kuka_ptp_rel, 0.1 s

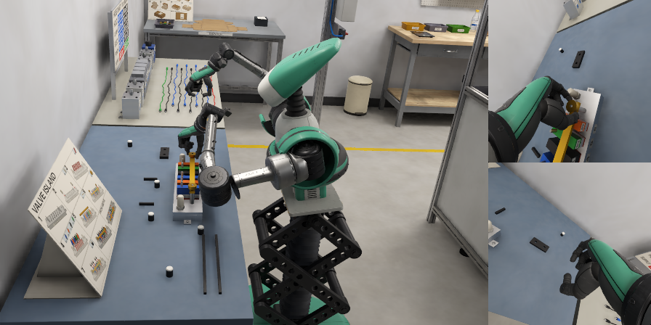R joints 116 105 -72 123 94 -86 19, 379 -418 224, 0 2 -100, 100 0 0, 16, tips 17 25 106, 17 68 108, 7 44 74, -10 40 66, -21 39 59. L joints 84 14 -69 114 55 -87 46, 403 -124 104, 0 1 -100, -71 71 0, 15, tips 16 -26 124, 15 -68 125, 6 -44 74, -10 -40 66, -21 -40 59. Torso joints 213. Base. Camera 421 1564 897, -11 -89 -44, -99 9 7

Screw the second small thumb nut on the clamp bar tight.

R: GRIP(15.9)
L: PTP_REL {A1 -0.01, A2 -0.07, A3 -0.05, A4 -0.15, A5 -0.04, A6 0.07, A7 -0.06}
L: GRIP(1.4)
L: SET_thumb({thumb_x 0.7, thumb_y -11.6, thumb_z -3.3})
L: SET_index({index_x 2.4, index_y 10.6, index_z -3.7})
L: SET_middle({middle_x 0.8, middle_y -0.5, middle_z -1.5})
L: SET_little({little_x -0.1, little_y 0.0, little_z -1.0})
